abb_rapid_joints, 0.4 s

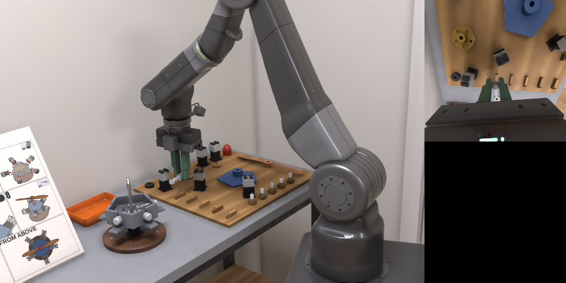R joints 16 35 91 0 54 88, 494 -195 890, 0 0 -100, -97 25 0, 16. Torso joints 405. Base. Camera -26 988 1424, 32 -89 -33, -94 -32 -6
MoveAbsJ [16.2,35.2,90.8,-0.2,53.8,88.4], vmax, fine, tool0;
g_MoveTo 15.6;
Set_torso [405.0];
Set_base [0.0,0.0,0.0];

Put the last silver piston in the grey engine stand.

MoveAbsJ [8.3,34.8,84.7,0.3,60.5,52.2], vmax, fine, tool0;
g_MoveTo 0.0;
Set_base [0.0,-0.1,0.0];
